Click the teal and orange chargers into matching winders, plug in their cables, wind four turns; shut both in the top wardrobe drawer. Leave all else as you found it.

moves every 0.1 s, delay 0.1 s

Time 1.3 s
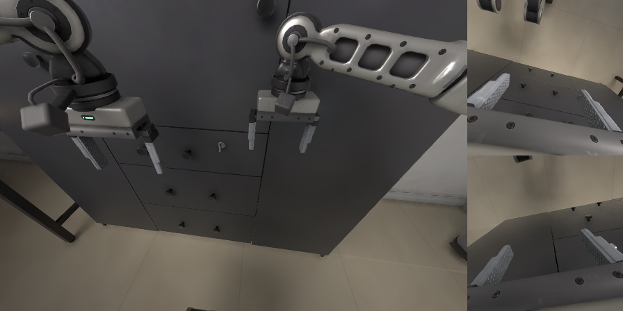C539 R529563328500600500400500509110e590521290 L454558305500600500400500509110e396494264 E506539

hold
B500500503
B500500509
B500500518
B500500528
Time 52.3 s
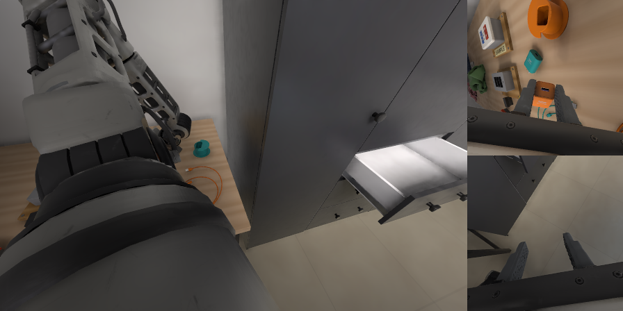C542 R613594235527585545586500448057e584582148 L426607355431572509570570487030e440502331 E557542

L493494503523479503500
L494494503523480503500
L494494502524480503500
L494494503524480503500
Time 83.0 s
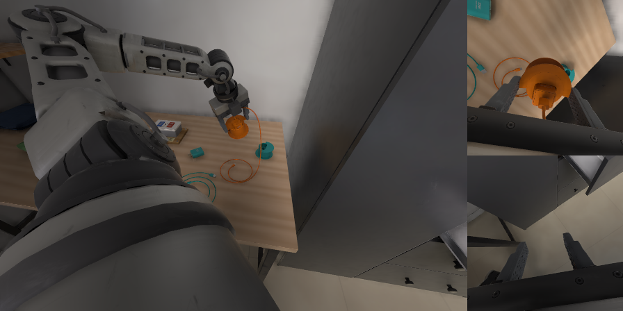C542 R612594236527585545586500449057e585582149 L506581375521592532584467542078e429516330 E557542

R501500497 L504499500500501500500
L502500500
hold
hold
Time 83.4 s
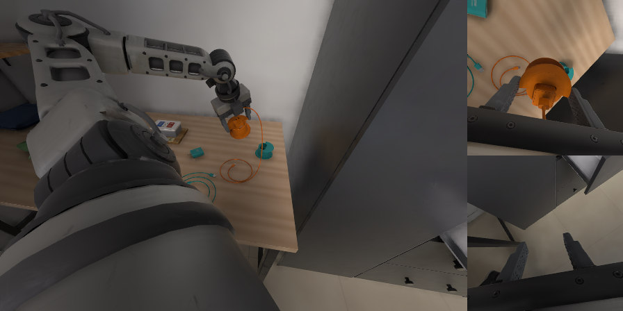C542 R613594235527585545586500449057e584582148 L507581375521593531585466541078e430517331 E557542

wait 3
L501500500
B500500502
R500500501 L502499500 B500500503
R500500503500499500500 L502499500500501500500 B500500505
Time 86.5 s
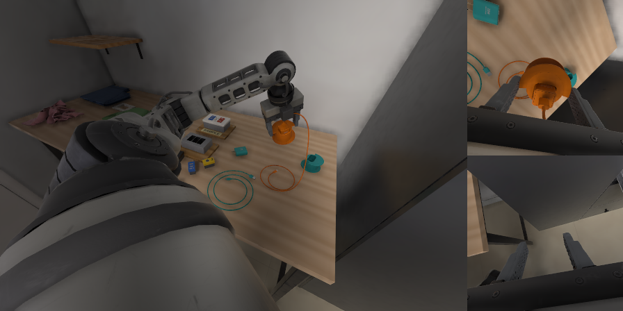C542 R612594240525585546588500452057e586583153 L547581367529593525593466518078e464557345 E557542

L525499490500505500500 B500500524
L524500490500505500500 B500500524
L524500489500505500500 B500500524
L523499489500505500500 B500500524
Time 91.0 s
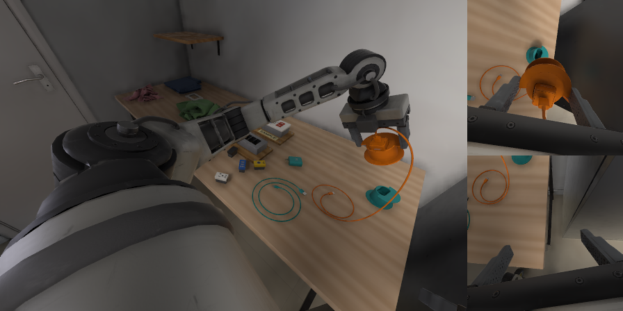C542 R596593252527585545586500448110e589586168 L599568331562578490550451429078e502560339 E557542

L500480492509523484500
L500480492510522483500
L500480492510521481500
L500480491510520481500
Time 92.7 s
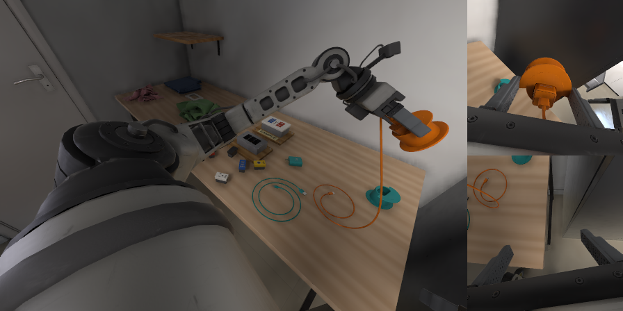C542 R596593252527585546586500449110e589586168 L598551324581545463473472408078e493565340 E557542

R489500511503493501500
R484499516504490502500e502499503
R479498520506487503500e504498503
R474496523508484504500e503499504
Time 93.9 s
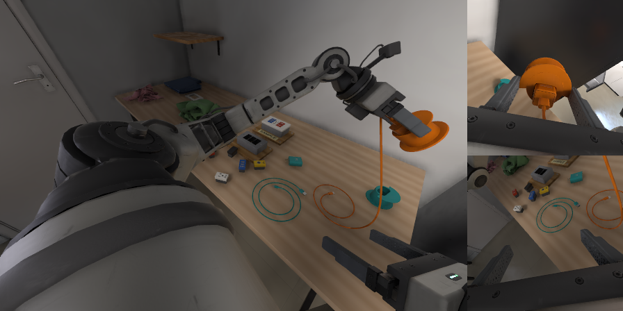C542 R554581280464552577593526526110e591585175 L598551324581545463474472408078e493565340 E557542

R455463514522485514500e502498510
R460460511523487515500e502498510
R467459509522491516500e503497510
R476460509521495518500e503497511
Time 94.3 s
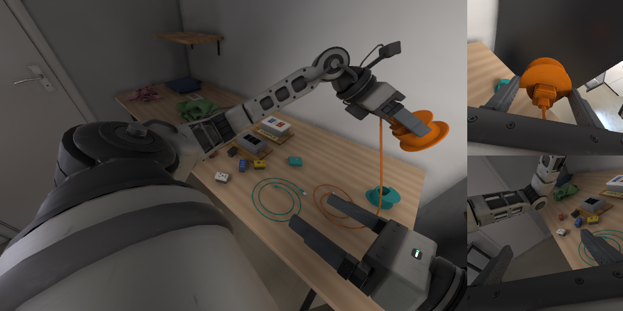C542 R535565285440516578578530554110e593585180 L598551324581545463474472408078e493565340 E557542

R485462510520499518500e503497511
R495466511517504518500e503497511
R503471512514508517500e502497511
R511479514511511516500e502497511
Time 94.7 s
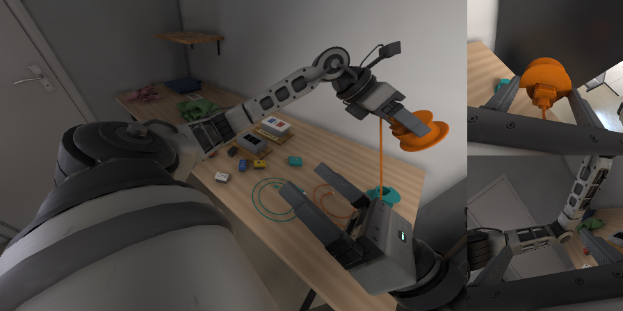C542 R530549290442478578570534562110e594583185 L598551324581545463474472408078e493565340 E557542

R517487516508514515500e502497511
R522495518504517514500
R526504518500519512500
R528512517497520509500e501496510
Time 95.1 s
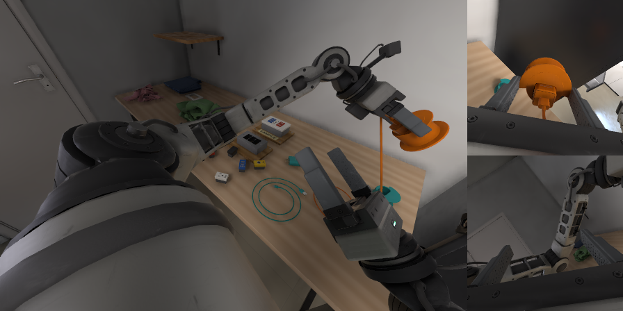C542 R538545297467461586575545549110e595581190 L598551324581545463474472408078e493565340 E557542

R529520515495521507500e502496510
R529525513493521505500e502495510
R528529510490520503500e501495509
R526531506489519501500e501495508
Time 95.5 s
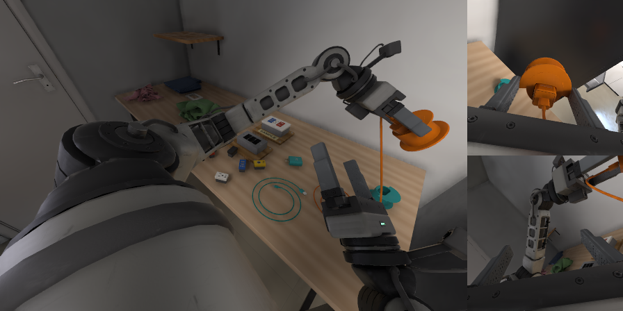C542 R550554303498467594581555521110e596579194 L598551324581545463474472408078e493565340 E557542

R525532503488518500500e501496508 L500500499
R523531500488517499500e501496508
R520529498488515498500e501496507
R517527496488513497500e501497506
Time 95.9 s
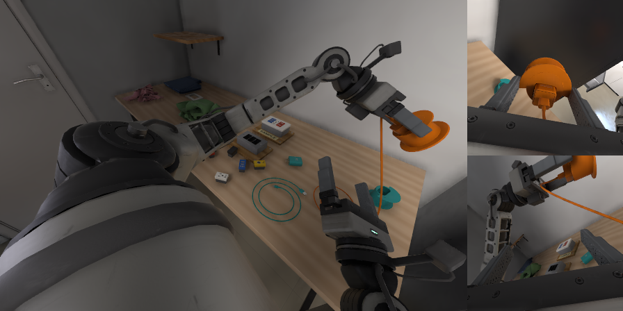C542 R560566304521482596583556493110e596578198 L598551324581545463474472408078e493565340 E557542

R515524495489511497500e500498505
R513519495491509497500e500498504
R510515496493507498500e500498504
R506511497495505499500e500498503
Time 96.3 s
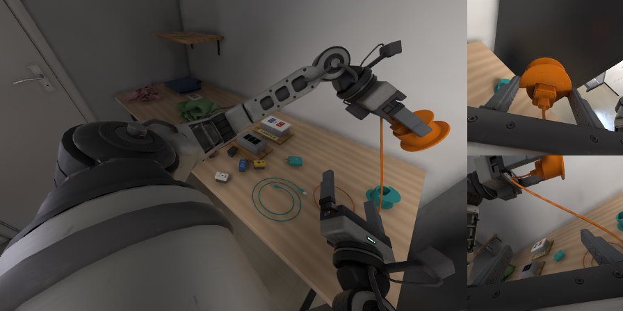C542 R567577302538497593582548468110e596576199 L598551324581545463474472408078e493565341 E557542

R504506498497503499500
R502503499
hold
hold
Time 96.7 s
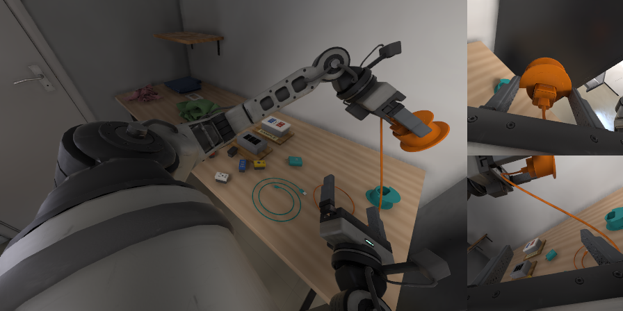C542 R569580302541500591581546463110e596576200 L598551324581545463473472408078e493565340 E557542

hold
E490499
E465497
E431496
E398494
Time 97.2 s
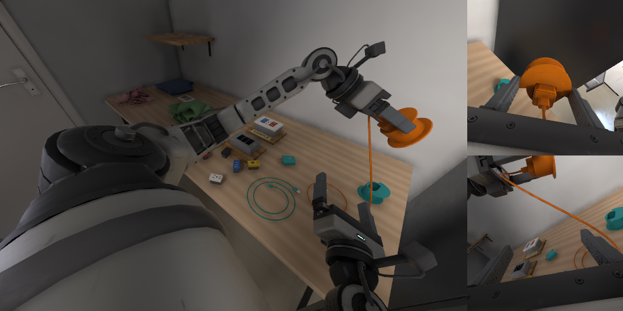C542 R565580304537500593583546467110e598576204 L594551328583545467478472407078e488565340 E554542

E374493
E363492
E365492
E382493
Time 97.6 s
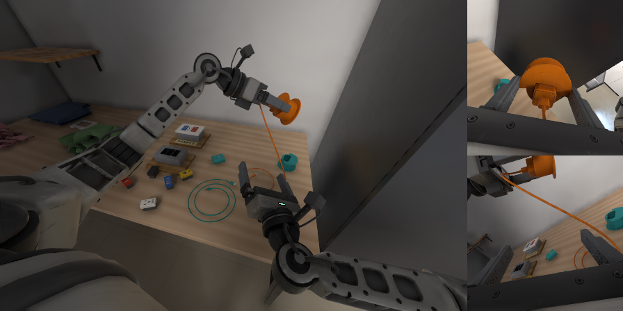C540 R514581325482500598587546516110e595577257 L526552360588545516531472409078e430566314 E522540

R500500499 E412494
E448496
hold
hold
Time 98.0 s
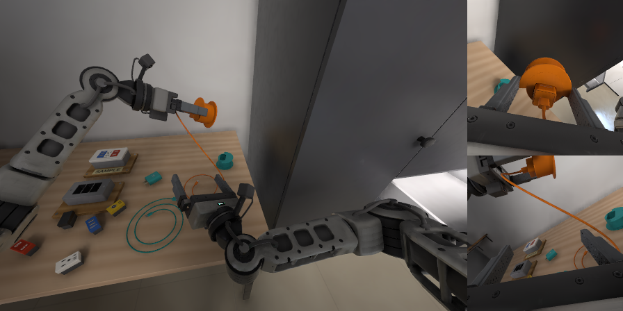C538 R479581322449500586576546546110e579578287 L478553359577545546561472425078e404567282 E502539

hold
hold
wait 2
R501499502502501496500
R503498504505501492500
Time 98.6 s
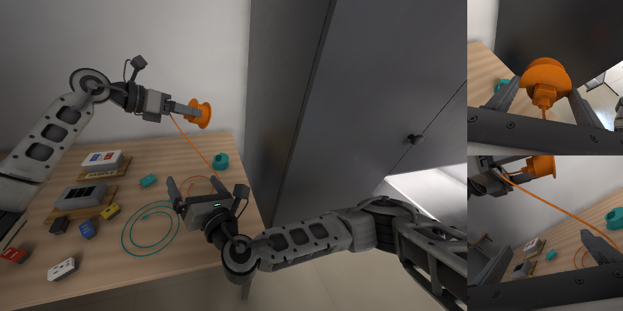C538 R477581321446500584575546548110e577578289 L474553358575545548563472427078e403567279 E500539

R505498506508500488500
R507497509510500484500
R509496511513500479500
R510496512515500476500
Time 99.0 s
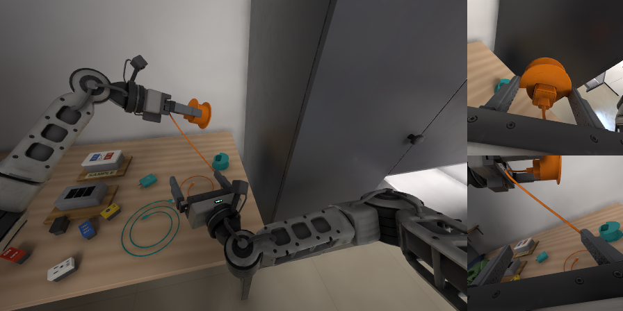C538 R479580324447500585582526552110e578573291 L474553358575545548563472427078e403567279 E500539

R511496513515500475500e508472511
R510496513515500475500
R508496515514500477500
R503497520512500481500
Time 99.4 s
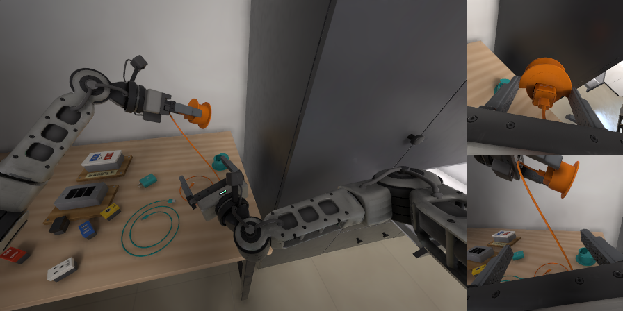C538 R483579329446500584583483553110e582562296 L474553358575545548563472427078e403567279 E500539

R491498530507500488500
R480500539
R474500543
R474501543
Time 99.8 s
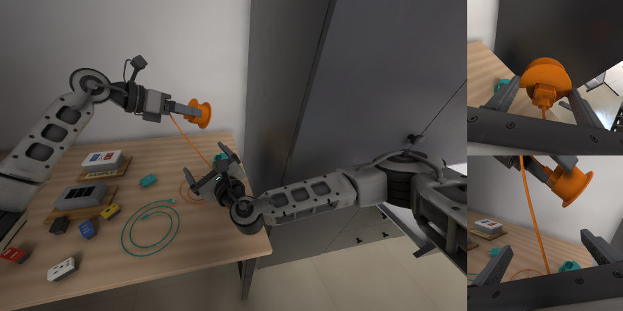C538 R480578342446500584578461549110e578556299 L474553358575545548563472427078e403567279 E500539

R477500539497500504500e474499505
R482500533494500509460e478502503
R489499523490500516460
R494500514486500523460
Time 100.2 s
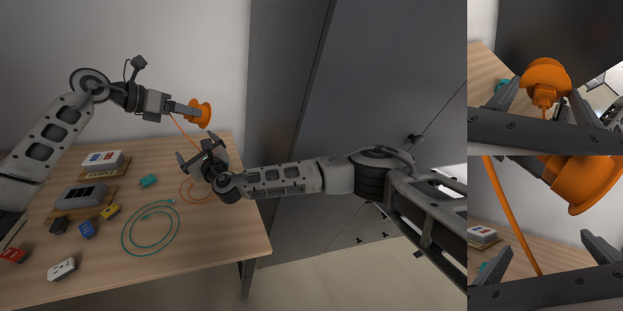C538 R470578359447500585580468551102e567556301 L474553358575545548563472427078e403567279 E500538

R497500511484500526460
R497500511484500526460
R497499511484500525460
R499499511485500524460
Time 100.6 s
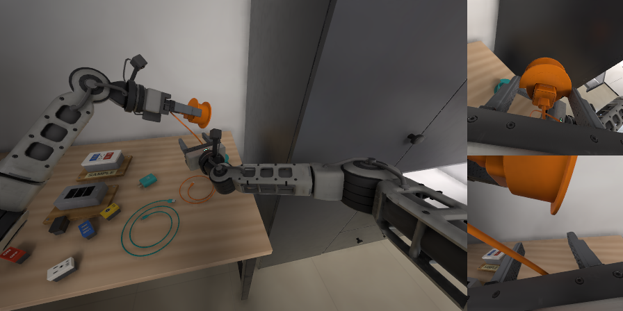C538 R468577365447500585584509553070e565563299 L474552358575545548563472427078e403566279 E500539

R505498511488500520473
R512497510492500514500 L500500500498498498500
R518495509496500507500 L500500500484491490500
R519495507 L500499500470482481500
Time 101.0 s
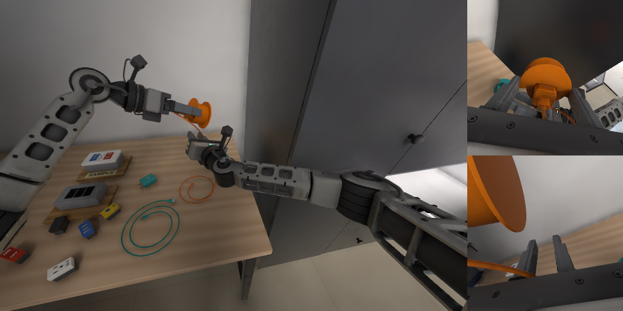C538 R470577369447500585576543548025e566568297 L474552358575545548563471428078e403567279 E500539

R512496505 L500499500463478477500
R504498501500500500500 L500500500462477477500
L499500500462477476500e504504501
R500500500 L500499500462477476500
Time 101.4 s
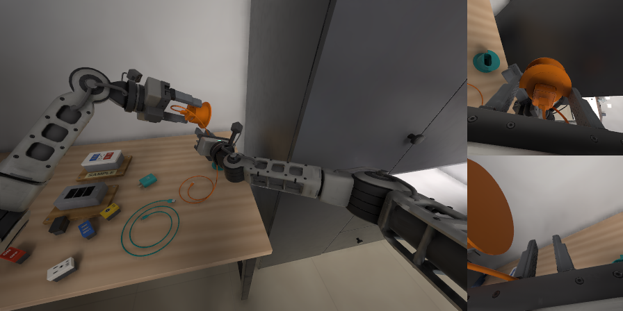C538 R475575372446500584575545548025e570567297 L474552358575546548561425475078e403567279 E500539

L501500499462478476500
L500500500462477476500
R499500499 L500500500462477476500
R498499499 L500500500462477476500
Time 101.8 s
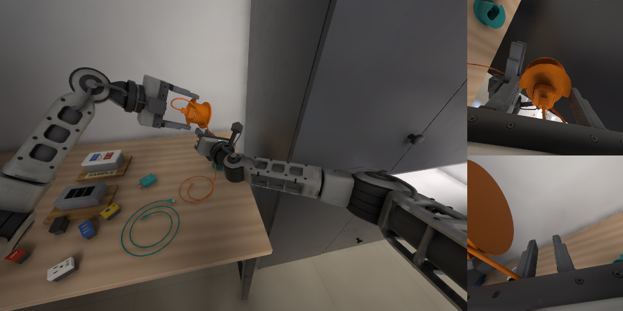C538 R475575372446500584575545548025e570567297 L474552358575545548528412539078e404568280 E500539

R497499498 L500500500462477476500
R497499498 L500499500462477476500
R496498496 L500499500462478476500
R494496495 L500500500462478476500
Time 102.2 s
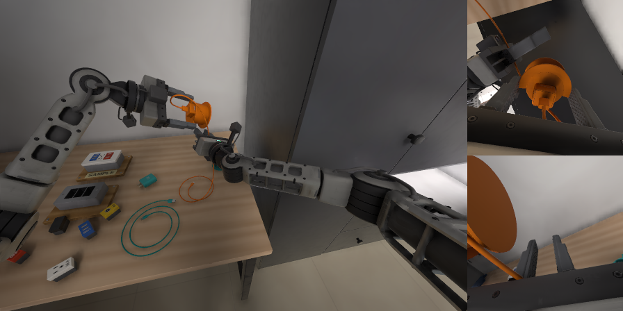C538 R474575371446500584575545548025e570567297 L474552358575545548479447582078e405569280 E500539

R492496494 L500500499461477476500e505504501
R491496493 L500499499464478477500
R492496494 L500499500475485484500e509507502
R493496495 L502497500488493492500e527518507
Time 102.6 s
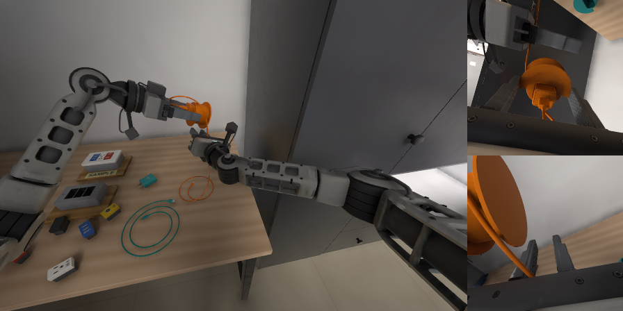C538 R471573368446500584575545548025e568567297 L474552358575545548442510581078e407571280 E500539

R493496496 L502498500493496495500e557532512
R493495495e495494503 L500501501491494495500e570531512
R492494494 L499503501489493494500e567519510
R493496496 L499502500493496496500e542507506
